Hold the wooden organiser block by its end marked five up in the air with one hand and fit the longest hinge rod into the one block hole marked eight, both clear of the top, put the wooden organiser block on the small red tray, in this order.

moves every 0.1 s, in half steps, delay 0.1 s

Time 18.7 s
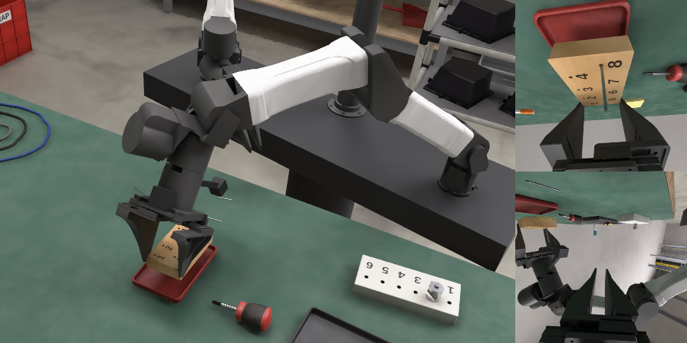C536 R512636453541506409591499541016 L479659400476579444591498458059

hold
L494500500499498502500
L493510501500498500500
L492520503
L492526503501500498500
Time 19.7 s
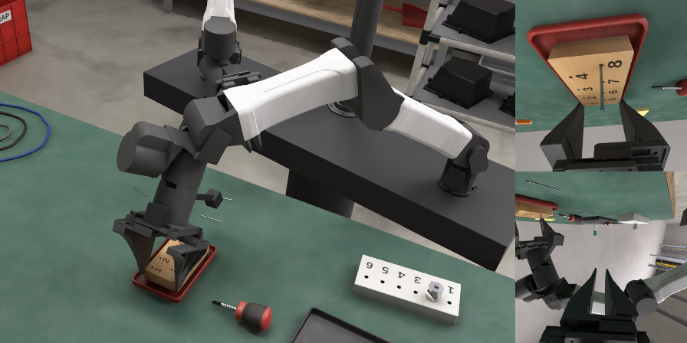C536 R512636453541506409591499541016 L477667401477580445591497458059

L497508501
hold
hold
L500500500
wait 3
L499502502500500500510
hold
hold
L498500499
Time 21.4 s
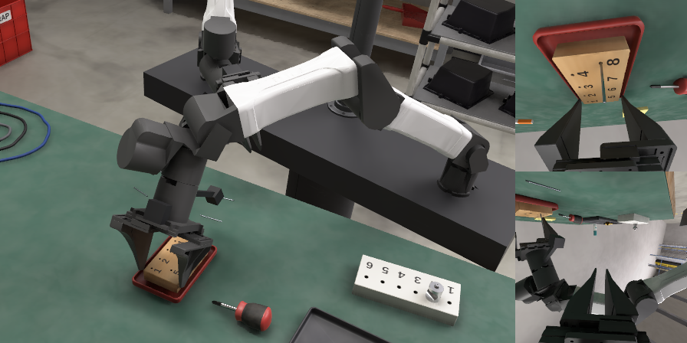C536 R512636453541506409591499541016 L478663402478581445591496458069

L520422526498500504506
L530426537
L536438539
L537454537
L529466529
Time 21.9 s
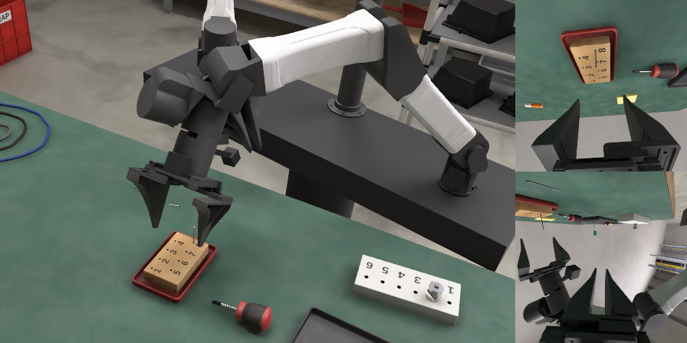C536 R512636453541506409591499541016 L485647410476580445591498458075

L525478523499498497500
L517484516
L510488508
hold
hold
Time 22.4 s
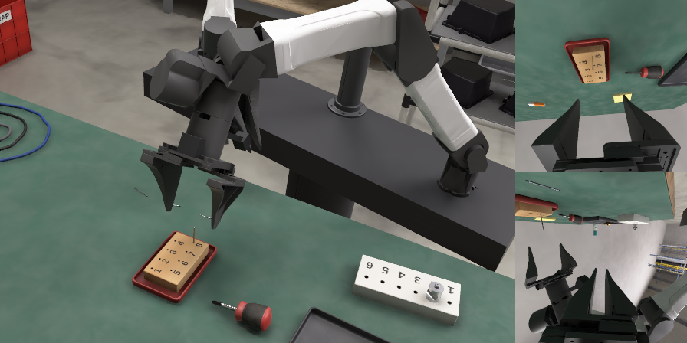C536 R512636453541506409591499541016 L488645413478580445591497458075

hold
hold
hold
hold
hold
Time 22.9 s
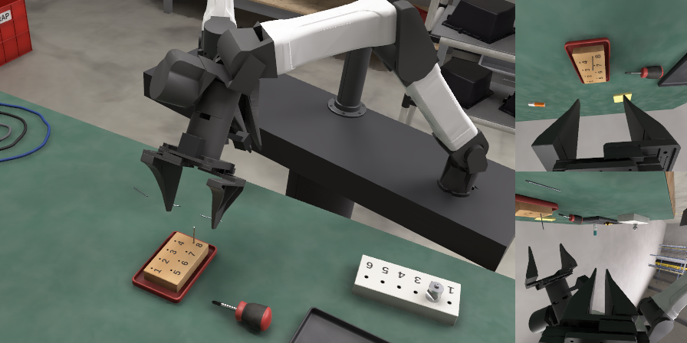C536 R512636453541506409591499541016 L488645413478580445591497458075

hold
hold
hold
hold
hold
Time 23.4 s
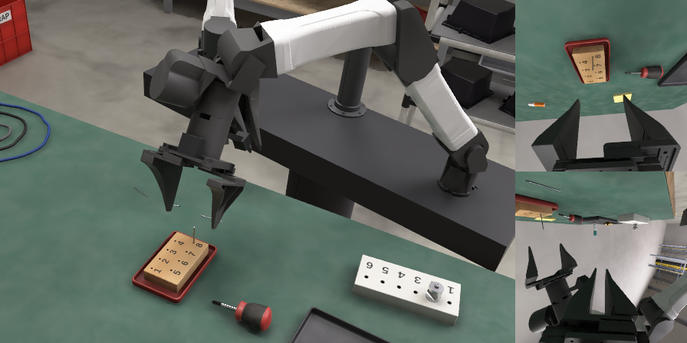C536 R512636453541506409591499541016 L488645413478580445591497458075

done
